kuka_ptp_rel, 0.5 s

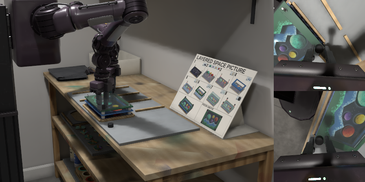R joints 103 27 -128 129 -57 -10 -112, 302 -108 79, 0 0 -100, 88 47 0, 31. L joints 89 31 -108 104 -72 -5 118, 430 109 83, 0 0 -100, 69 72 0, 31. Torso joints 786. Base. Camera -223 -1583 609, 41 87 -28, 91 -42 0

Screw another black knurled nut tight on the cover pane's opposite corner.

R: PTP_REL {A1 -3.24, A2 1.95, A3 3.33, A4 -0.39, A5 -3.65, A6 -0.99, A7 28.50}
R: GRIP(0.5)
L: PTP_REL {A1 3.54, A2 -1.09, A3 -4.49, A4 0.59, A5 3.32, A6 2.22, A7 -28.00}
L: GRIP(0.0)
